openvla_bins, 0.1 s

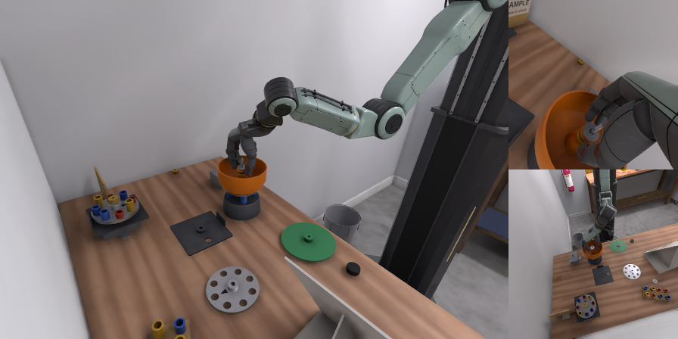R -35 -9 811, -3 88 48, -60 -40 70, 36, tips 20 29 149, 31 84 150, 8 85 150, -14 51 73. Base. Camera 1401, 3 -88 -48

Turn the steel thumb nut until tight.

128 128 128 130 101 114 77 128 128 128 128 128 128 129 127 128 129 128 129 128 128 128
